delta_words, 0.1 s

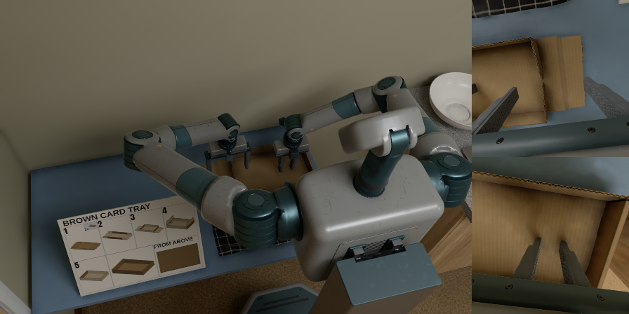R 256 1536 1029, 0 100 0, 97 0 24, 36. L 26 1467 972, 5 100 2, -97 5 -24, 128. Base. Camera 1550, 3 82 57, 100 -4 0

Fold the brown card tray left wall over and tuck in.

R right 1 down 13 near 1 tipaway 0 close 1 L left 16 down 22 near 3 B500500500
